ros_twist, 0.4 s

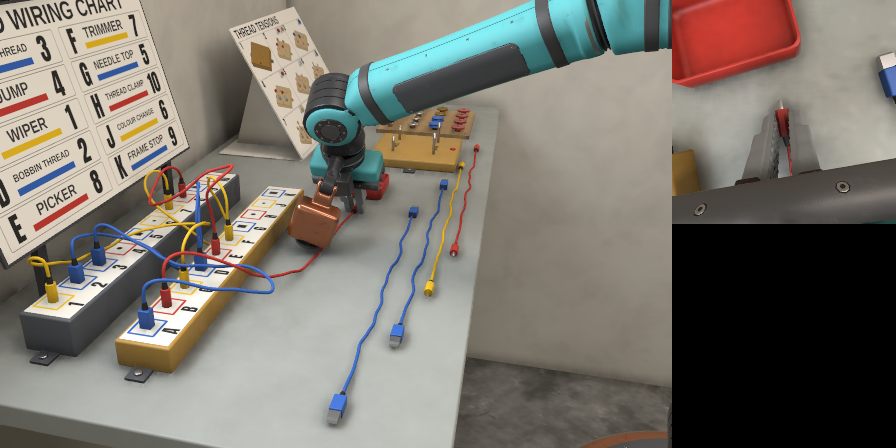R 649 -176 15, -1 -50 -87, -100 1 0, 11. Base. Camera 359 843 455, 28 -87 -41, -95 -31 0

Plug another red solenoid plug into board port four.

twist: {linear: {x: 0.011, y: 0.032, z: 0.134}, angular: {x: 0.12, y: 0.00, z: -0.18}}
gripper: {position: 0.000}
cmd_vel: {linear: {x: 0.000, y: 0.000}, angular: {z: 0.000}}
